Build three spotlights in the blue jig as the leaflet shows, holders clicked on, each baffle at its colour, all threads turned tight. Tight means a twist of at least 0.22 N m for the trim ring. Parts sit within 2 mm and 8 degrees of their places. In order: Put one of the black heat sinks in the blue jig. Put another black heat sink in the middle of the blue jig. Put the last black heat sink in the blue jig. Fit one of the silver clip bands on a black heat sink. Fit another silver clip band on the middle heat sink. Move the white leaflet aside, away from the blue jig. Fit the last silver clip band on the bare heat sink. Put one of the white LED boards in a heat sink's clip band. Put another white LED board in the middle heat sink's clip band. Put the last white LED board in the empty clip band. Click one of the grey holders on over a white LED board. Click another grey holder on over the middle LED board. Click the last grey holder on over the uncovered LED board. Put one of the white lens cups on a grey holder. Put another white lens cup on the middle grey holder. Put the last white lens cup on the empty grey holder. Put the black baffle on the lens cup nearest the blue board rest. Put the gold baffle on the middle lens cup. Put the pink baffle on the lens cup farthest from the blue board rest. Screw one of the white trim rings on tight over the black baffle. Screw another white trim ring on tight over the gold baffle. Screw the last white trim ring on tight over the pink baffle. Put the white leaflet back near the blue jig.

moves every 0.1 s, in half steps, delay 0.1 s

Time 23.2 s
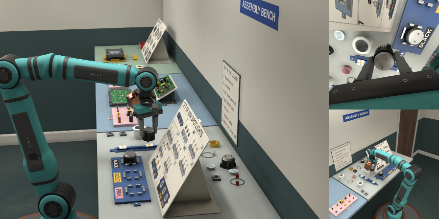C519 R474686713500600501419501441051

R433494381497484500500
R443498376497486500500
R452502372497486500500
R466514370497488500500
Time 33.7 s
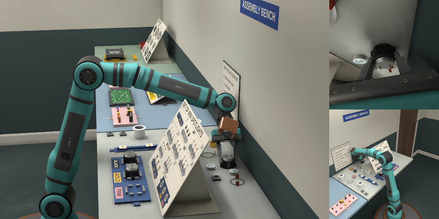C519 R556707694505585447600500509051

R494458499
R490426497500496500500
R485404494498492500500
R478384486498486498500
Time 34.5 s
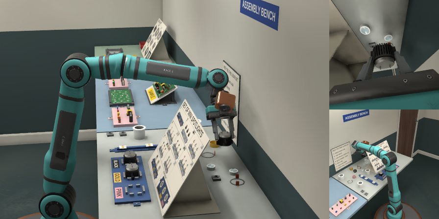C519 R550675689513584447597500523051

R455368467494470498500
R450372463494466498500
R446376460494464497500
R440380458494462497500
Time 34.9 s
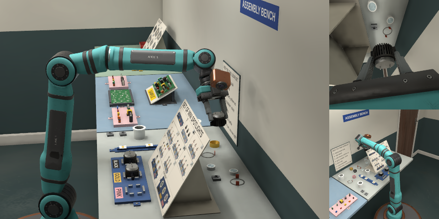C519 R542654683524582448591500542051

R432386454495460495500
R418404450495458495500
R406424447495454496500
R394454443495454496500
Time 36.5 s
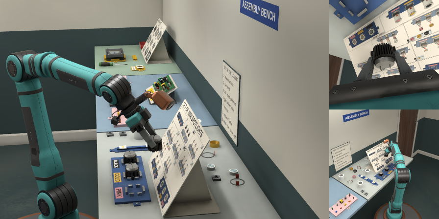C519 R485670650557582492515500599051

R432614462500464506500
R436608464500466506500
R442596468499470506500
R453574475499476504500
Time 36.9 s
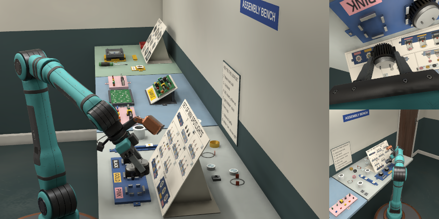C519 R473690644555583504494500600051

R468552484498484504500
R481526491
R490512499500496502500
hold
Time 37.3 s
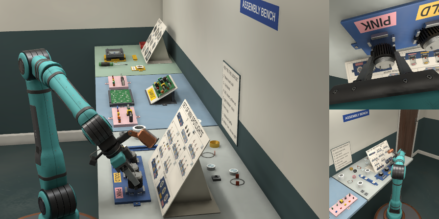C519 R468699641553585508484500599051

hold
hold
R498500500
R496504500
R496508500
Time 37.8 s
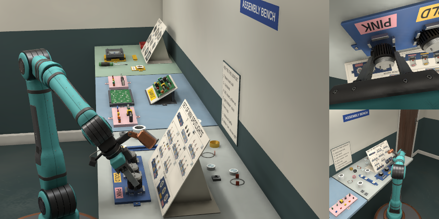C519 R468700641552585509484500599051

R496510502
R498512502
R498512502
R498514500
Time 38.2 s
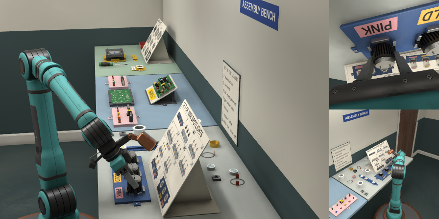C519 R468702641552585509484500599051

R498514500
R498510500
hold
hold
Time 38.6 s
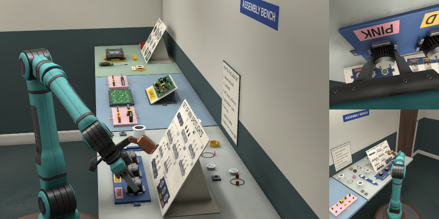C519 R468705641552585509484500599051

hold
R498498502500500500513
hold
hold
hold
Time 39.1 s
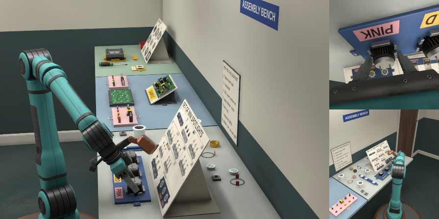C519 R468705641552585509484500599064

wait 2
R498480500
R498462500
R498438502
R498420504500498500500
R506400514500496502500
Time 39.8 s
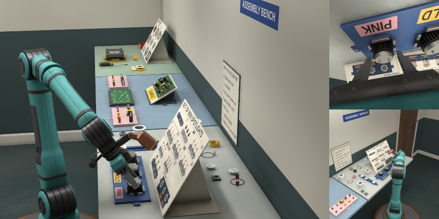C519 R468698641552585509484500599064

R515388526500490502500
R527384541498484504500
R537386556498478506512
R545394569498474508500
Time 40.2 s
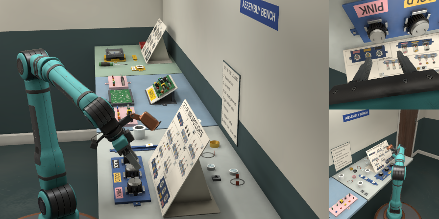C519 R470682645550586511479500598064

R552402577497472510500
R556410582497470512500
R558416588496468512500
R559422590496466511500
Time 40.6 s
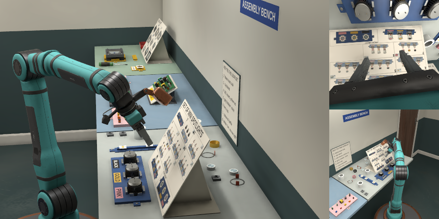C519 R480663659541589517462500592076

R561426592495464511500
R564430594494462511500
R565434596494462510500
R567440597493462510500
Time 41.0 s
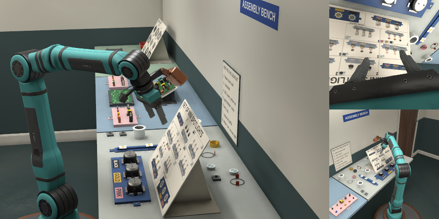C519 R490652673532593520445501584076

R569446599492460511500
R571456601491458511500
R572468602489458512500
R571488599488458511500
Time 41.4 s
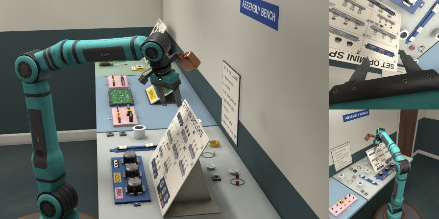C519 R503641691519596521425501566076

R569510598487458510500
R565536592487458509500
R564558584486456508500
R561578572484458508500
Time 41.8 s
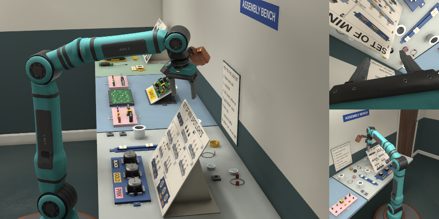C519 R514643706509598516413500548076

R560592563483458507500
R556604551485460505500
R553612540486462503500
R548618528488466501500
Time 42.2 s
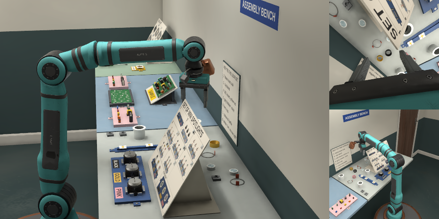C519 R526660718501600506402500522076

R542622522490470500500
R535624517494474499500
R530624513496480498500
R527616508498486498500
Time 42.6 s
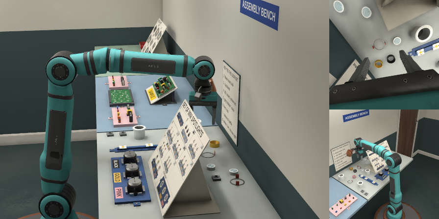C519 R533679721500600501400500506076

R522606507500490500500
R518580504500494500500
R512556504
R506528502500498498500
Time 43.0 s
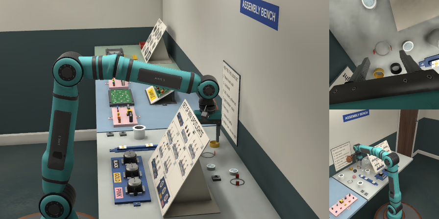C519 R538700723500600500400500498076

hold
R498500500
hold
hold
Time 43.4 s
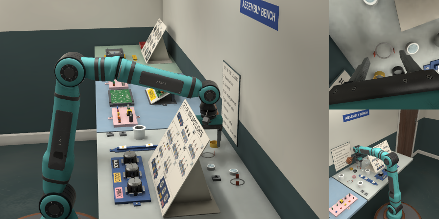C519 R538702723500600500400500498076

R500510500
R498522500500502500500
R498534500
R498538502
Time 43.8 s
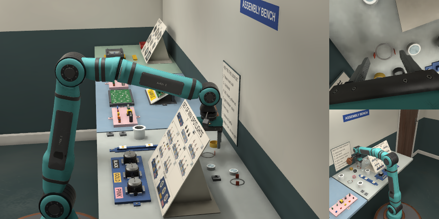C519 R539706723500600500400500498076

R498532502
R498524502
R498512500
hold
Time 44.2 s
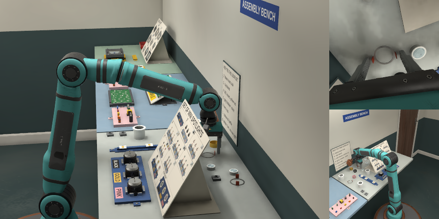C519 R538710723500600500400500499076

hold
R498498500500500500475
hold
hold
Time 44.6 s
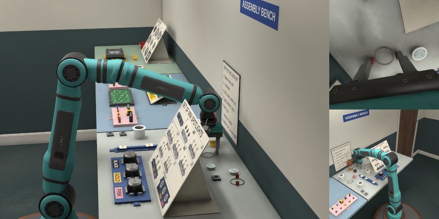C519 R538711723500600500400500499059

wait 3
R498478502
R498456502
R494420502
R488392504500498500500
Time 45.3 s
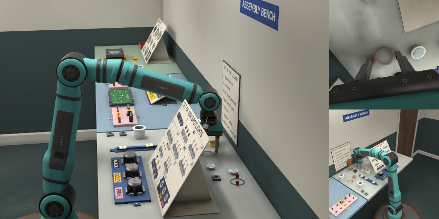C519 R538707723500600500400500499059

R478374506500496500500
R466368509500494500500
R446376511500492500500
R426386512500492500500
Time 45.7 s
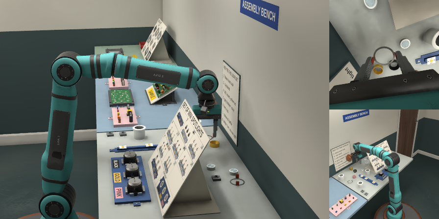C519 R535686724500600500400500496059

R403408510500492500500
R385430505500492500500
R372456497500492502500
R364478491500494502500
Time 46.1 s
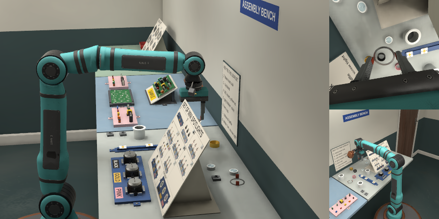C519 R521672725501600500400501491059

R365498481500494502500
R366512472500494500500
R369524463
R373530456
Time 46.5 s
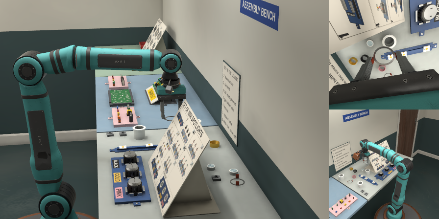C519 R495671722501600500401501487059

R378536450
R383542442
R388550434498500502500
R398558432
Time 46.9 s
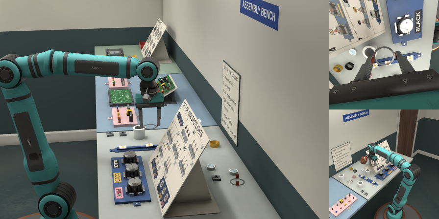C519 R474678713501600501401501486059

R416566436
R437572445
R461564462
R481552479
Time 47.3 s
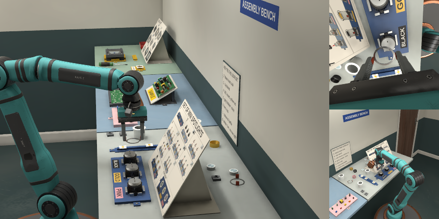C519 R460690702500600500401500486059

R493530491
hold
hold
hold
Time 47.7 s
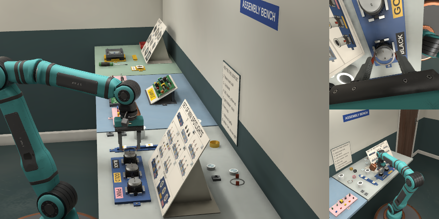C519 R459695700500600500401500486059

hold
hold
hold
R498500498
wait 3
R498502500
R498506500
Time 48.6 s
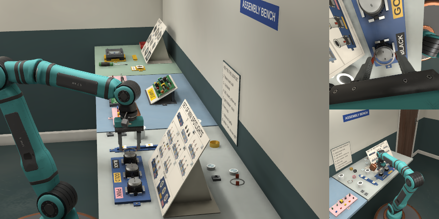C519 R459695700500600500401500486059

R498510500
R500510500
R500512500
R500512500
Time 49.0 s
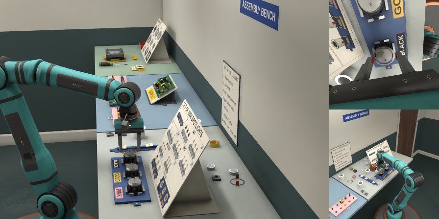C519 R459697700500600500401500486059

R498514500
R498514500
hold
R498504500
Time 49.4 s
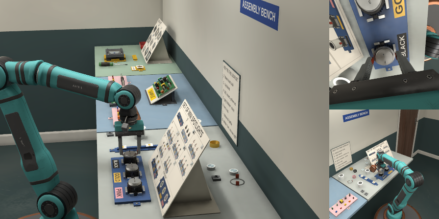C519 R459700700500600500401500486059

hold
hold
R498500500500500500511
hold
hold
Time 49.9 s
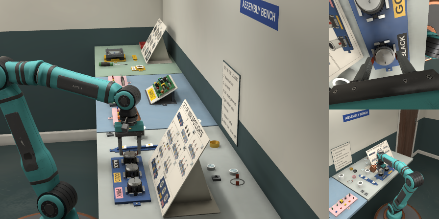C519 R459700700500600500401500486070

hold
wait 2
R498480500
R501462504
R511448526500496500500
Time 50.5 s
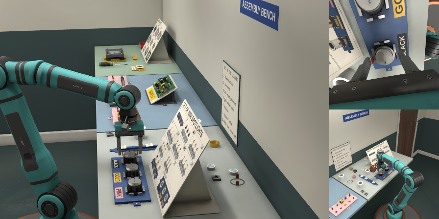C519 R459699700500600500401500486070

R525448552500492500500
R541464585500484500500
R552480605500476500506
R557498620502468500500
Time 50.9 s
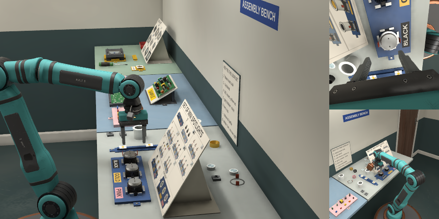C519 R464691710500600499402500481070

R560508626502464498500
R561514627502460499500
R561518626503458499500
R560520625502456501500
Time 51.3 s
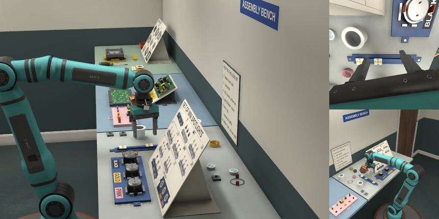C519 R475693731500600499408500460076

R559522626503456499500
R559524627503456499500
R559524626503458499500
R560524627503460500500
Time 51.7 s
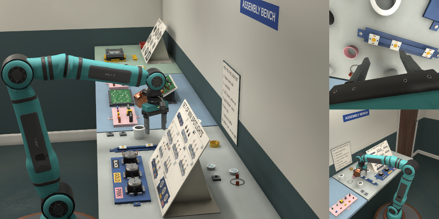C519 R485696753500600499422500438076

R560524624503464500500
R557522617503470500500
R549520605501476499500
R538518581502484499500
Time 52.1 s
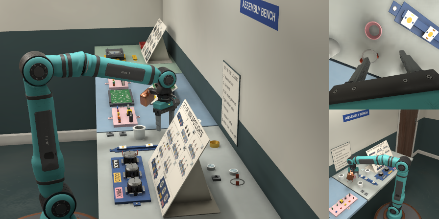C519 R495701774500600500436500423076

R526512558
R514506532
hold
hold
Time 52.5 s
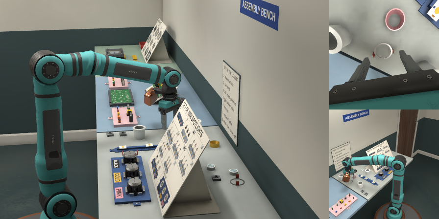C519 R500703783500600500440500420076

hold
R500512500
R500522500
R500532500
R499534498500500500500
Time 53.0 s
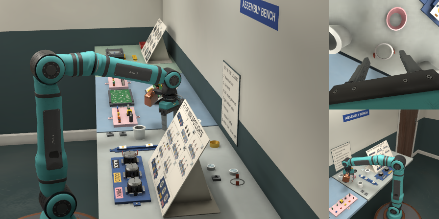C519 R500706784500600500440500420076

R499530498
R499522498
R499512498
hold
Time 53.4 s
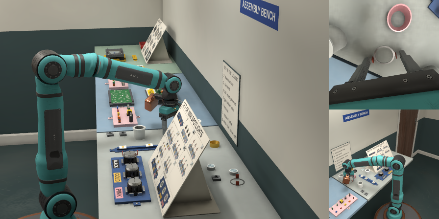C519 R500711784500600500440500420076

hold
hold
R497498500500500500475
hold
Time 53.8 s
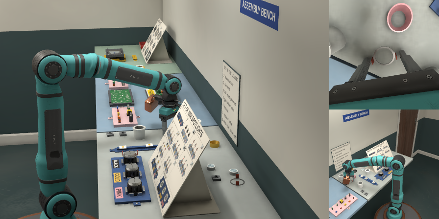C519 R500711783500600500440500420072

hold
hold
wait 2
R499480498
R497460492
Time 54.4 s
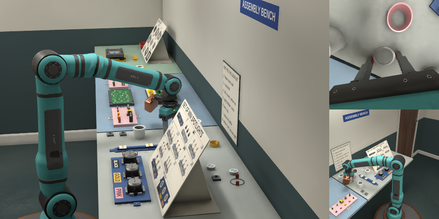C519 R500711783500600500440500420059

R491438472
R482426446
R472430416
R465442396
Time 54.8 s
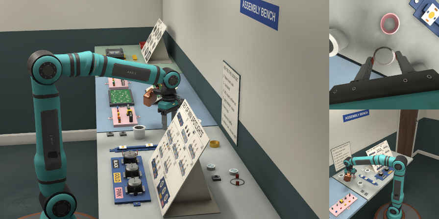C519 R498700776500600501440501420059

R460458383
R459468378
R458476377
R456480375497504500500
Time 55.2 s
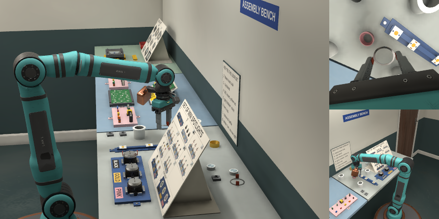C519 R492694758500600501440501420059

R456484375497512500500
R457486374498522501500
R457490374498530501500
R458492373498534501500
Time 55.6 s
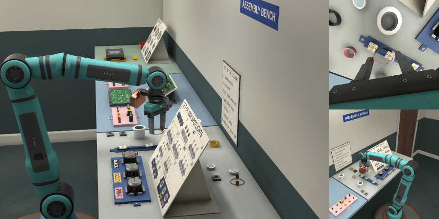C519 R484691734500600501432501427059

R458492373497538500500
R458492373497542500500
R456494374497544500500
R456496373497544500500
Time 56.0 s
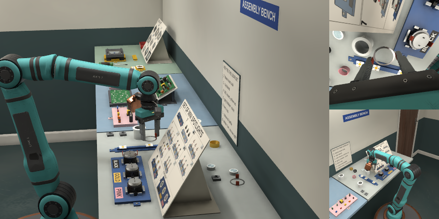C519 R477690713500600501417501445059

R457498373497544501500
R457500374497544501500
R457502374497542501500
R456506374497538501500
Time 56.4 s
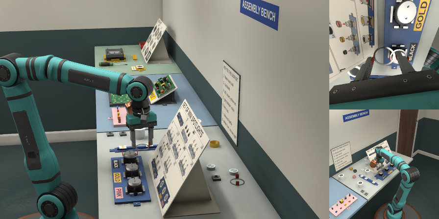C519 R471690694501600501406501465059

R461512383497532501500
R466518399498526501500
R474524426498518502500
R483526452498512502500
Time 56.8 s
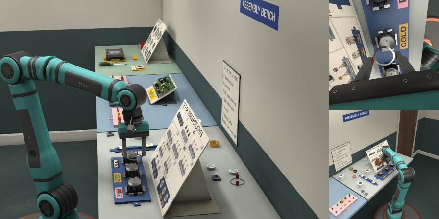C519 R465692675500600501402501482059

R492520476
hold
hold
R498498500
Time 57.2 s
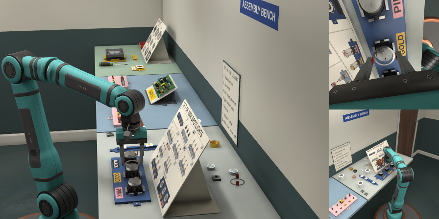C519 R463695671500600500401500486059

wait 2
R498502500
R496506499
R496508499
R498510500
R498510500
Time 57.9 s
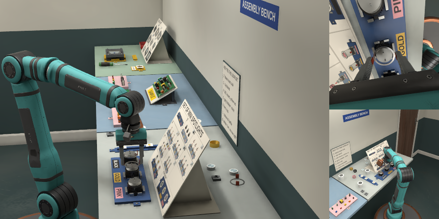C519 R463697670500600500401500486059

R498514500
R498514500
R498514502
R498510502
